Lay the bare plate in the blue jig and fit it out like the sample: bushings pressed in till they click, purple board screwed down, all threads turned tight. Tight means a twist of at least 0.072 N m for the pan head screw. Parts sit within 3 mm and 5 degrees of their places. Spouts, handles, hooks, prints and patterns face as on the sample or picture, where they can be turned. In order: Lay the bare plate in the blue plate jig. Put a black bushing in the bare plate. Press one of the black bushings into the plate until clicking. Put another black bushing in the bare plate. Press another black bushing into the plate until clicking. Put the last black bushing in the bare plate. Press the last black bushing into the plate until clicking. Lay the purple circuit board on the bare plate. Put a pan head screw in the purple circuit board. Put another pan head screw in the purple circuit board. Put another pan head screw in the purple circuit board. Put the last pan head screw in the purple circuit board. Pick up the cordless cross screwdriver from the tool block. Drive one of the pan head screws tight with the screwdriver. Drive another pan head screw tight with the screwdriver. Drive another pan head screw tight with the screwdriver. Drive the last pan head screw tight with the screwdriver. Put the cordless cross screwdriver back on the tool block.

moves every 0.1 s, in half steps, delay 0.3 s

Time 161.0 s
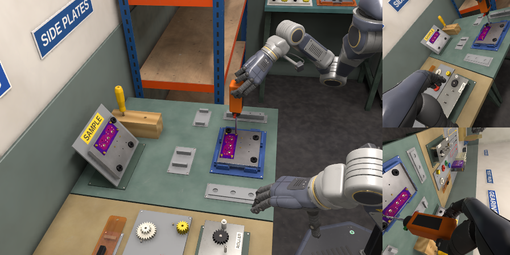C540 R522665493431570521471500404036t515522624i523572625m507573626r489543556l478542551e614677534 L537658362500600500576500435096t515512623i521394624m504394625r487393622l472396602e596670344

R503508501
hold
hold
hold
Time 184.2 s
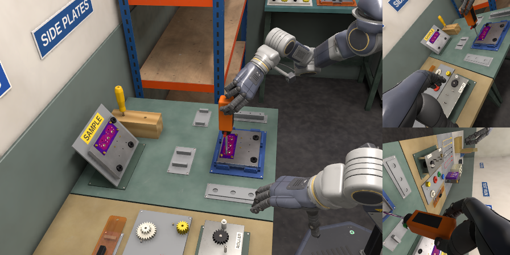C540 R511661467428568513481498402036t518522624i523573626m505572626r489543556l478542551e589668538 L537658362500600500576500435096t515512623i521394624m504394625r487393622l472396602e596670344

R500500500500504500500t499529491i499485496
R502502499
R502502499
R504504501
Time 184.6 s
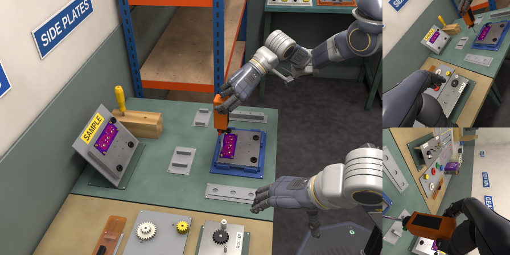C540 R509662467429568519471498404036t514522624i524573626m506574626r489543556l478542551e586669535 L537658362500600500576500435096t515512623i521394624m504394625r487393622l472396602e596670344

R504502501
hold
Rt502530490
hold
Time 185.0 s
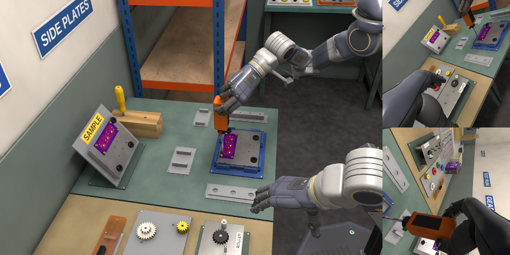C540 R509663467429568520471498404036t514522624i524572625m506573626r489543556l478542551e587670535 L537658362500600500576500435096t515512623i521394624m504394625r487393622l472396602e596670344

hold
R501498497t502531490i498484496m500484494
R499500496
R499500496
R499500496
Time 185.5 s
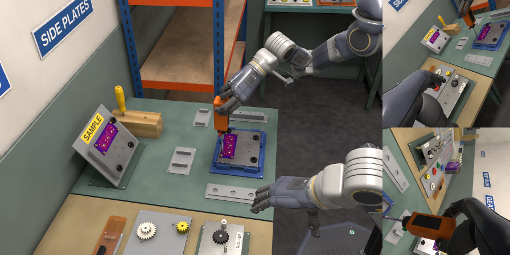C540 R509663467429568520471498404036t514522624i524572626m506573626r489543556l478542551e586669535 L537658362500600500576500435096t515512623i521394624m504394625r487393622l472396602e596670344

hold
hold
Rt503532489
hold
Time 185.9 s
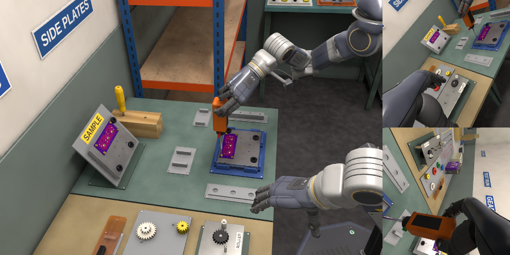C540 R508663467429568520471498404036t515522624i524572626m507573626r489543556l478542551e586670534 L537658362500600500576500435096t515512623i521394624m504394625r487393622l472396602e596670344

hold
R504498499
R508500497
R508502497
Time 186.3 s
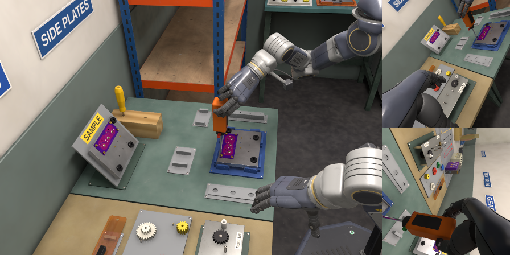C540 R508663467429568520471498404036t515522624i524572626m507573626r489543556l478542551e586670534 L537658362500600500576500435096t515512623i521394624m504394625r487393622l472396602e596670344

R504504499
hold
R503500501
hold
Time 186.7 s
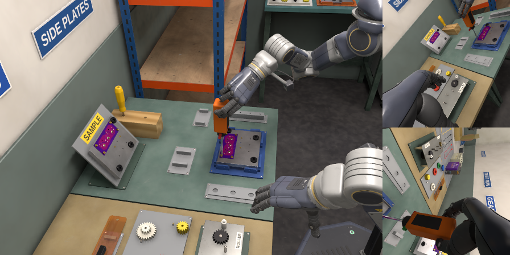C540 R508664466429568519472498404036t515522624i524572626m507573626r489543556l478542551e586670534 L537658362500600500576500435096t515512623i521394624m504394625r487393622l472396602e596670344

Rt503532489m499484494
hold
R503498501
R502494499
R502492499
R502490499
hold
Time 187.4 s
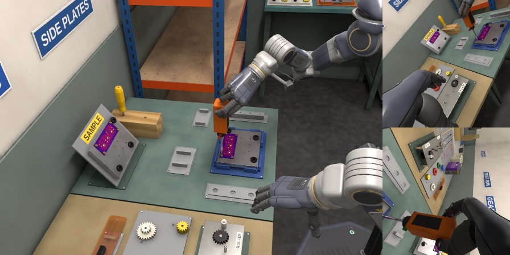C540 R508664466429568520471498404036t515522624i524572626m507573626r489543556l478542551e586670534 L537658362500600500576500435096t515512623i521394624m504394625r487393622l472396602e596670344

R504494501
hold
hold
R504498505
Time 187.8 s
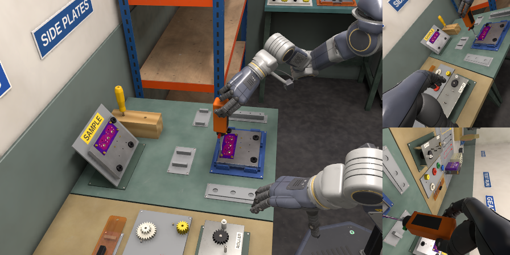C540 R508663466429568519471498404036t516522624i524572626m507573626r489543556l478542551e586670534 L537658362500600500576500435096t515512623i521394624m504394625r487393622l472396602e596670344

R503496508
R504496505
hold
hold
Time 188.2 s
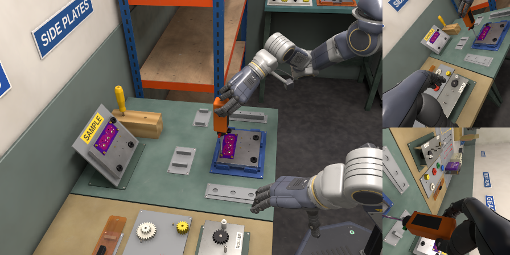C540 R508663467429568520471498404036t516522624i524572626m507573626r489543556l478542551e586670535 L537658362500600500576500435096t515512623i521394624m504394625r487393622l472396602e596670344

hold
R503500501
R504502501
R504504501
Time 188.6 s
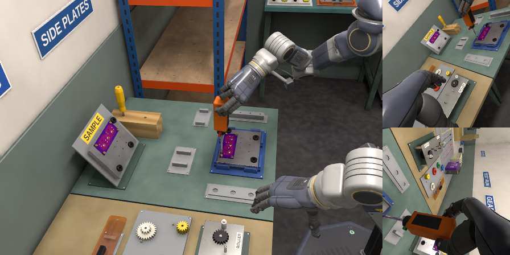C540 R508663467429568519472498404036t516522624i524572626m507573626r489543556l478542551e586670535 L537658362500600500576500435096t515512623i521394624m504394625r487393622l472396602e596670344

R504504501
hold
R502500499
R502498499
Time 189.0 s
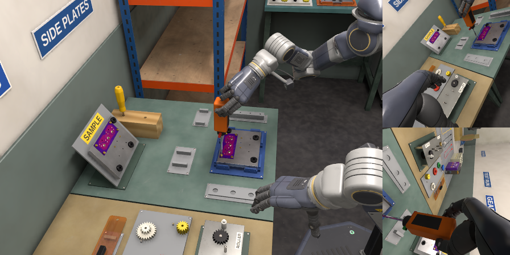C540 R509664467429568520471498404036t516522624i524572626m507573626r489543556l478542551e588671534 L537658362500600500576500435096t515512623i521394624m504394625r487393622l472396602e596670344

hold
hold
R504500499
R504504501
R503508501
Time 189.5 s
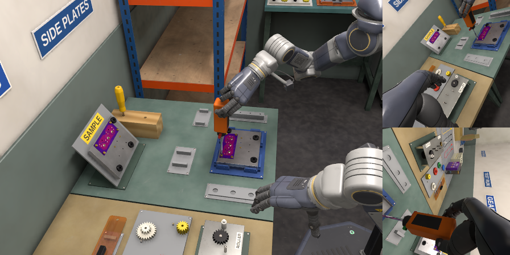C540 R509664467429568520471498404036t516522624i524572626m507573626r489543556l478542551e588671534 L537658362500600500576500435096t515512623i521394624m504394625r487393622l472396602e596670344

R502510499
Rt504533488i498483495m499483494
R501510502
hold
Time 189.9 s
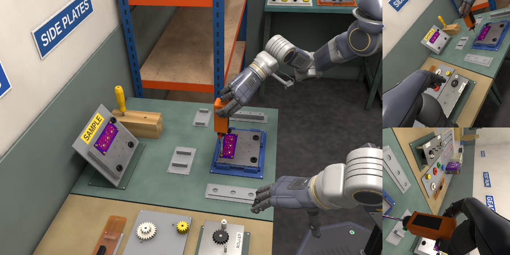C540 R509665467429567519472497404036t514522624i524572625m507573625r489543556l478542551e589672534 L538657362500600500576500435096t515512623i521394624m504394625r487393622l472396602e596670344

Rt505535488i499483496m499482494
Rt506537487i499482496
Rt506537486i499482495
hold
